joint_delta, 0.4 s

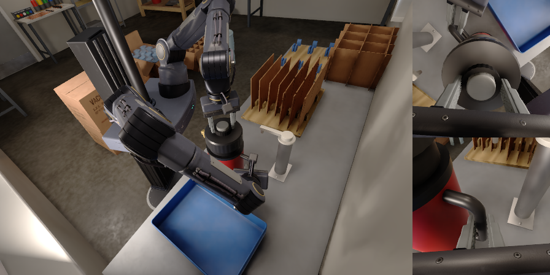R joints 33 58 11 79 22 66 -133, 494 -212 880, -8 82 -57, 100 9 0, 16. L joints -27 62 44 74 -49 80 -167, 392 -176 1043, 0 0 -100, -91 -42 0, 58. Torso joints 574. Base. Camera 548 -658 1536, -29 62 -72, 95 28 -14

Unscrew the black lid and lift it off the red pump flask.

R500501500499500499499484 L490494479498517492673490 T501 B500500500
